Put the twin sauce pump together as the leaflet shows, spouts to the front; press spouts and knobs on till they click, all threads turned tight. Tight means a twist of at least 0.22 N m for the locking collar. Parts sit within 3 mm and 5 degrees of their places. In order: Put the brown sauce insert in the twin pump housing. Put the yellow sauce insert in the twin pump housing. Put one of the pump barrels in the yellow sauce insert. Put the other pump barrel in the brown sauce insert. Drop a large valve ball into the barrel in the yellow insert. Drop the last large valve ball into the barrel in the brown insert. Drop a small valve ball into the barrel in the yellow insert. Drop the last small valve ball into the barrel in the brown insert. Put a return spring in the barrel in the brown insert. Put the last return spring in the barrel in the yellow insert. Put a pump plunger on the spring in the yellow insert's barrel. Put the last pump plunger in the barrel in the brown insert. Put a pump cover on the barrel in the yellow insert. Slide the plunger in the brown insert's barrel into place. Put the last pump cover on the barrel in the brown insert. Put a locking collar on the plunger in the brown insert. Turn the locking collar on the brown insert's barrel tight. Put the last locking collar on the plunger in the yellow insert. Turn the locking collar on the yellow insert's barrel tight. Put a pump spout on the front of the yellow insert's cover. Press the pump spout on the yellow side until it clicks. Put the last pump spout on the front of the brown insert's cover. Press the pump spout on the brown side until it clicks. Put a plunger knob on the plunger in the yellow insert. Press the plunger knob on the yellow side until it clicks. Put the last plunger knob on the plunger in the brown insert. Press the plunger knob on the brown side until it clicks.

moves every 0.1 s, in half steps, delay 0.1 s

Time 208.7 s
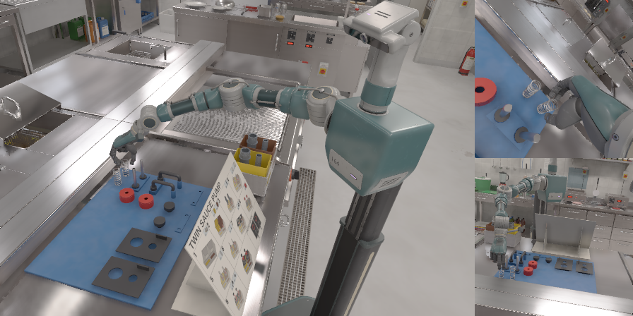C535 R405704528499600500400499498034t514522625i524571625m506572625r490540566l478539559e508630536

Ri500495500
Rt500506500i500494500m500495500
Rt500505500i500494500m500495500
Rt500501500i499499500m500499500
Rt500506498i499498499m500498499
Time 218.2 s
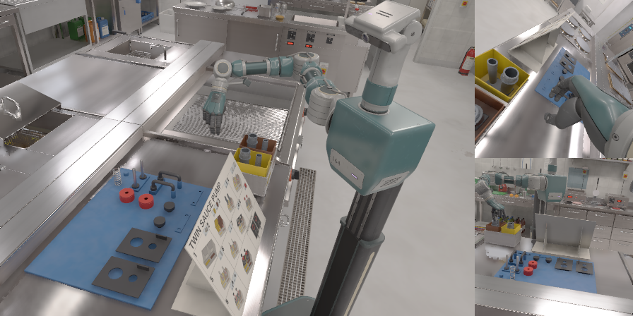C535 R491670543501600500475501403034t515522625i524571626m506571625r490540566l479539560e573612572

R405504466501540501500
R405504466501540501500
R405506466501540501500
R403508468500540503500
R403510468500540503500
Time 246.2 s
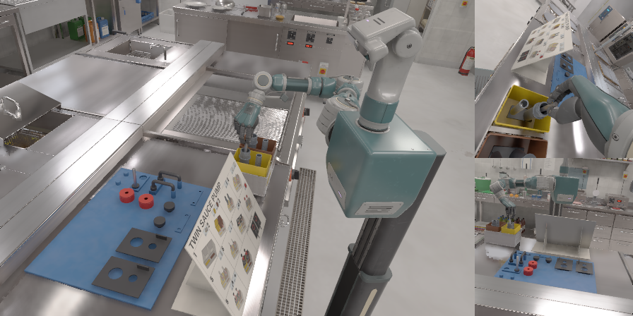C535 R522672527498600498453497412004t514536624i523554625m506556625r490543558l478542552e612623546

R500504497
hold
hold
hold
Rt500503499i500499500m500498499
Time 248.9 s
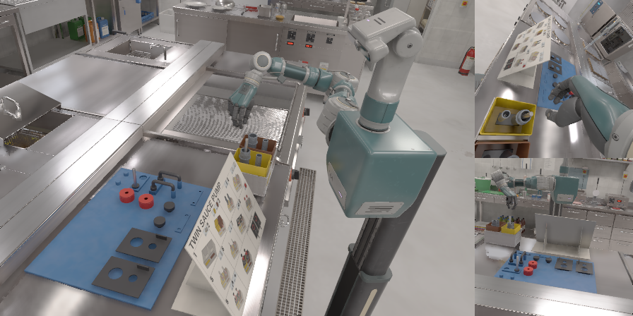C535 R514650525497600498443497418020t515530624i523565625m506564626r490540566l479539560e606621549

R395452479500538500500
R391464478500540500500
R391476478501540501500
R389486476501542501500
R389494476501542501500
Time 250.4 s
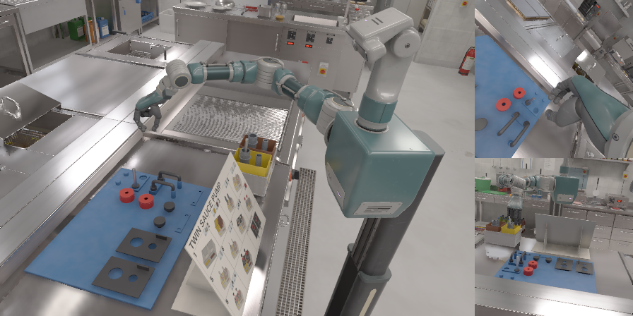C535 R433656511500600500400500505020t515530624i523565625m506564626r490540566l479539560e536610541

R443600492501524501500e443528456
R459606494501518501500e448536458
R472606495501512501500
R486598497501508499500
R494578500
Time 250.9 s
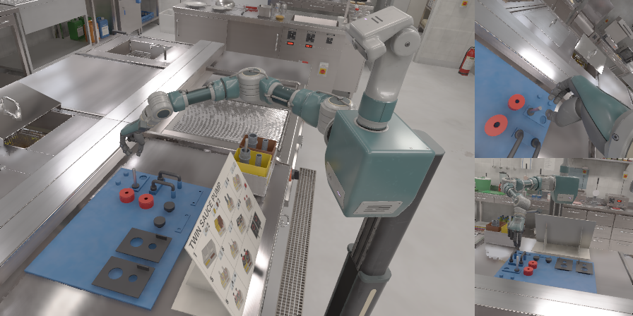C535 R420681508500600499402500522020t515530624i523565625m506564626r490540566l479539560e522617530

R500550500501502501500
R503522500
R504506499
hold
hold
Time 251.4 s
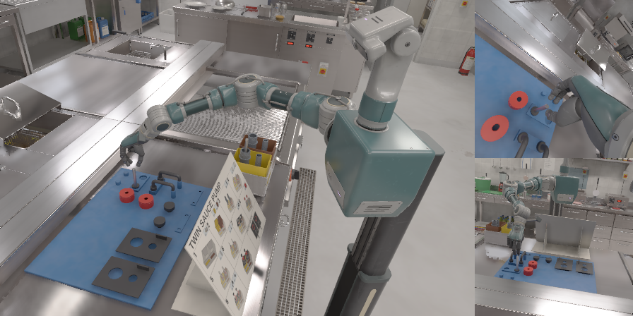C535 R419690509500600500403500523020t515530624i523565625m506564626r490540566l479539560e520622527

hold
hold
hold
R507496498
hold
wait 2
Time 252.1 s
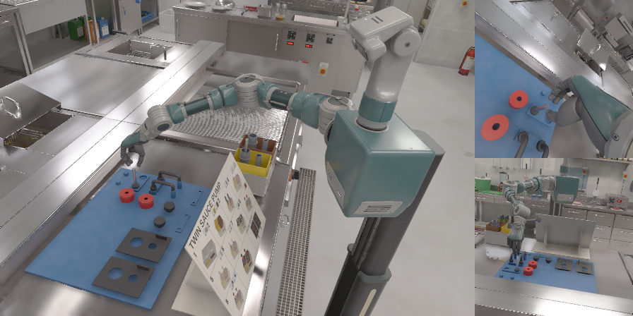C535 R419690509500600500403500523020t515530624i523565625m506564626r490540566l479539560e521622528

R500512497
R500526497
R503536497
R503532497
R504526496
R503520497
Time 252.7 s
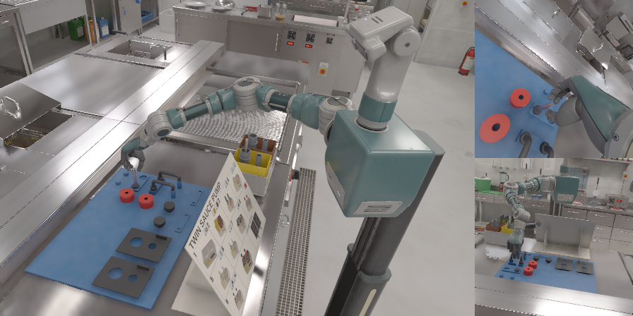C535 R419696509500600500403500523020t515530624i523565625m506564626r490540566l479539560e520625526

R504512499
hold
hold
Rt500502500i500497500m500497500
Rt500504500i500495500m500494500
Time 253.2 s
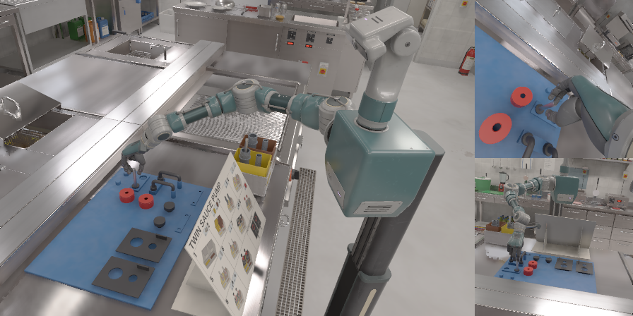C535 R419700509500600500403500523020t515530624i523565625m506564626r490540566l479539560e519626526

Rt500504500i500495500
Rt500504500i500495500m500494500
Rt500504500i500495500m500494500
Ri500495500m500494500
Rt500499500i500494500m500497499
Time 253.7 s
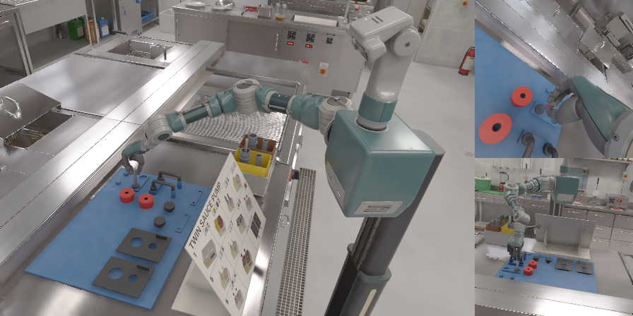C535 R419699509500600500403500523006t515535624i524557626m506555626r490540566l479539560e519626526

Rt500503499i500498499
Rt500508497i499498498m500497498r500500498l500500498
Rt501508498m500498499r500500497
Rl500500497
Rt500505499i500497499r500500497
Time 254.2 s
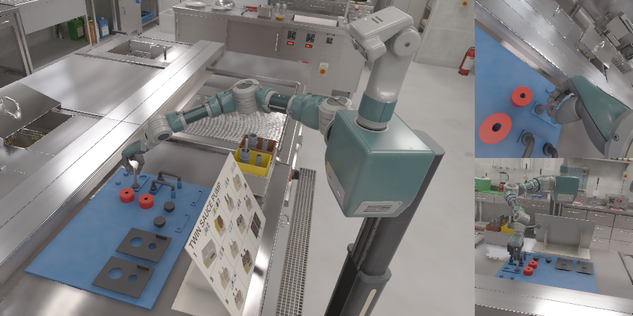C535 R419700509500600500403500523004t516536624i524556625m506554625r490540563l479539557e519626526

Rr500500497l501500498
Rl500501498
Rr499501498
R503494497l500501499e494494497
R503476497r500501499l500501499
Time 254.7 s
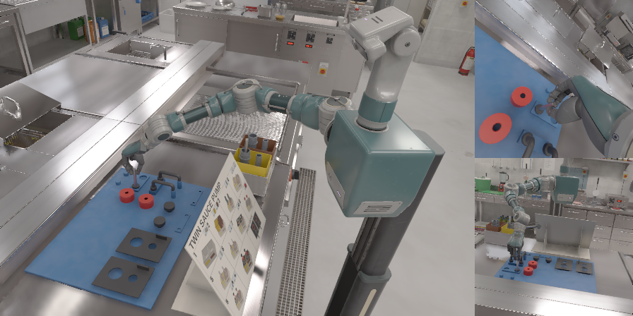C535 R419700509500600500403500523004t516536624i524556625m506554625r490541560l478540555e519626526

R504452499t500506499m500497499r500501499
R511426503499498501500t500506498i499496499l500500499
R520410505500494500500r500501499
R537402514500488500500t500506498
R553404520500482500500r500500499l501500499
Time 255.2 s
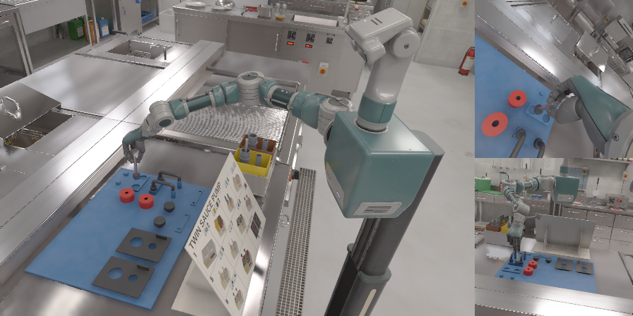C535 R422682510499600500402500519004t516536624i524556625m506554626r490542559l478541553e525619532

R568416527500478500500m500497498r500500499e566468553
R580426530500474497500e574470553
R588438533500470497500
R591446535500468497500
R594454538499468499500
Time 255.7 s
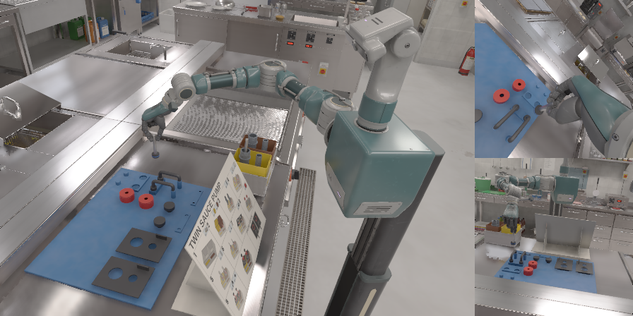C535 R440665517500600500400500498004t516536624i524556625m506553625r490542558l479541553e540613543

R598460539499468499500
R601464539500468500500
R601468539501466499500
R602474541500466497500
R602478541500464497500
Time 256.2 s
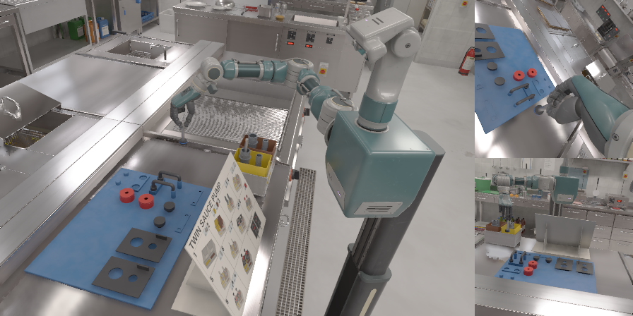C535 R465656528500600501405500470004t516536624i524556625m506553625r490542558l479541553e565612552

R602482541500464497500
R604484542500466497500
R605488541499466499500
R605490541499464499500
R604494542500464497500e566524489
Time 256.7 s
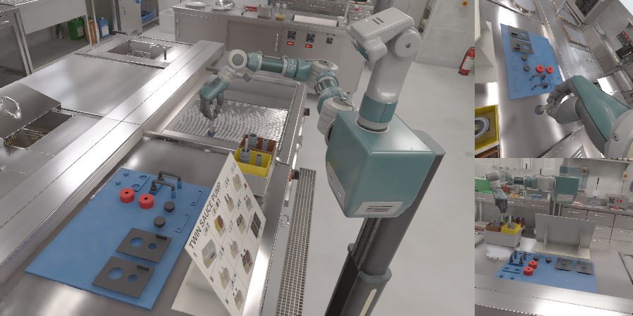C535 R493652539501600501420501440004t516536624i524556625m506553625r490542558l479541553e591613552

R605496544500464497500e558528489
R604500542500466497500e561522486
R604504542500466497500e552510486
R600510541500466497500e546508487
R591514538500468497500e541506487
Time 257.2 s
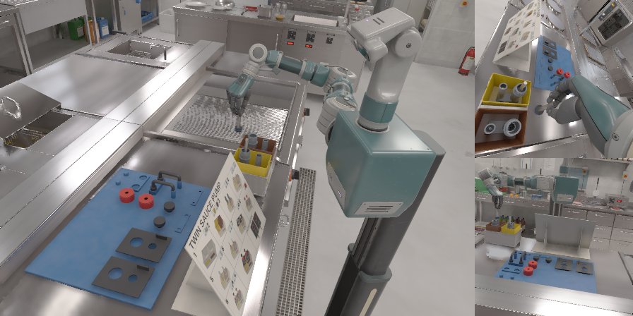C535 R517653549501600502439502421004t516536624i524556625m506553625r490542558l479541553e604617550

R571520530500476497500e530504490
R548524519500484497500e518506493
R526518508501492499500
hold
hold
